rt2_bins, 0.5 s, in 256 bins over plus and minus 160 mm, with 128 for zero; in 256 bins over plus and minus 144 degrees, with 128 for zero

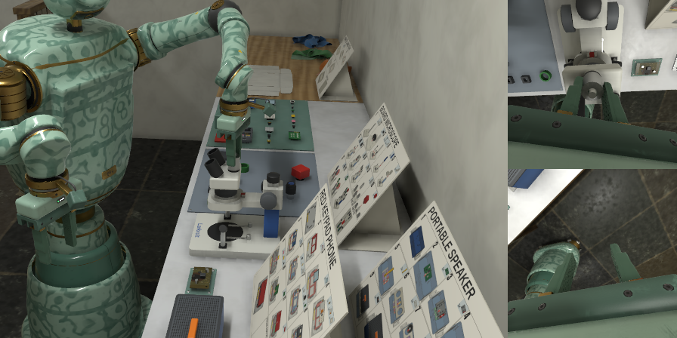R 436 -464 238, 0 0 -100, 0 -100 0, 53. L 525 38 234, 1 0 -100, 15 -99 0, 29. Base. Camera 1117 -1066 826, -39 81 -44, 89 45 3

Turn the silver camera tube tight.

0 128 128 128 128 128 128 131 128 128 128 128 128 113 204 128 128 128
